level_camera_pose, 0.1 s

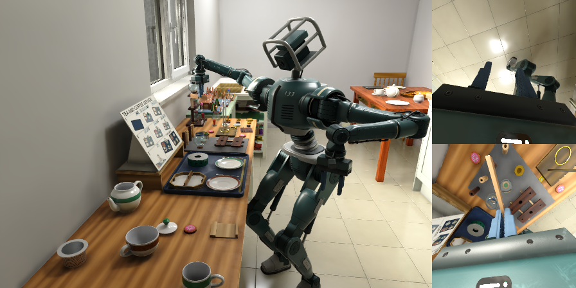R -99 351 1939, 1 100 0, 69 -1 72, 5. L 409 539 1043, 0 100 0, -78 0 63, 49. Base. Camera 1411, -1 33 95, 100 2 0
R475588735501600500569499572005 L602635511500600500422500563049 B500500500

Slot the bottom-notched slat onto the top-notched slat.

R475592722501600500566499575000
